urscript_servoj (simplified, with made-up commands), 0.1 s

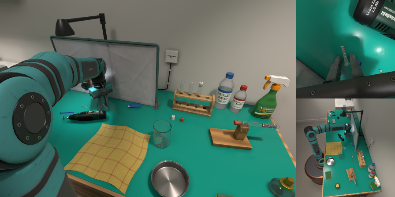R joints -24 -3 112 0 71 -38, 561 222 873, 0 0 -100, -88 48 0, 22. Camera 9 -238 1362, 78 28 -56, 33 -94 0
servoj([-0.4177, -0.0569, 1.9627, -0.0010, 1.2324, -0.6551])
rq_move(204)

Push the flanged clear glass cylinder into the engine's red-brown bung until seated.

servoj([-0.4173, -0.0559, 1.9622, -0.0012, 1.2332, -0.6554])
rq_move(255)
